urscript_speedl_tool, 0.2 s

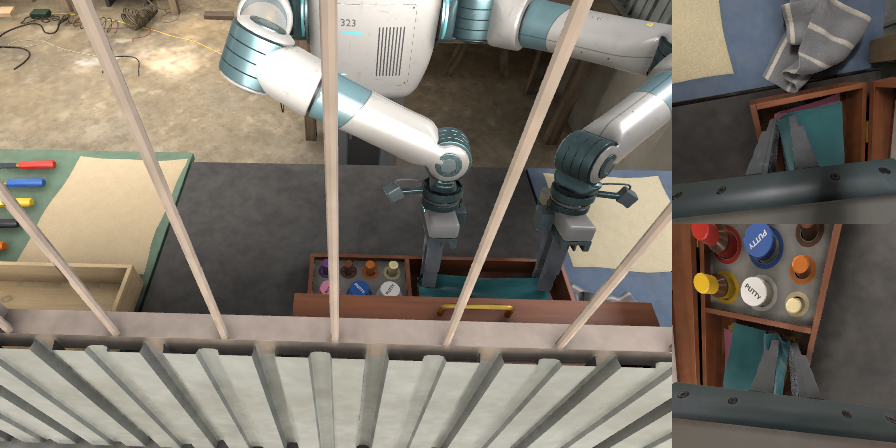R 172 749 490, -1 97 -26, 3 26 96, 18. L 389 749 482, -1 96 -26, -3 -26 -96, 18. Base. Camera 784, -1 77 64, 100 1 0

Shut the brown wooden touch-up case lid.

speedl(in_tool([-0.002, 0.001, -0.026, 0.00, 0.00, 0.00]), a=5) # right
rq_move(220) # right
speedl(in_tool([0.000, 0.004, -0.024, 0.00, 0.00, 0.00]), a=5) # left
rq_move(219) # left
set_base([0.000, 0.000, 0.00])
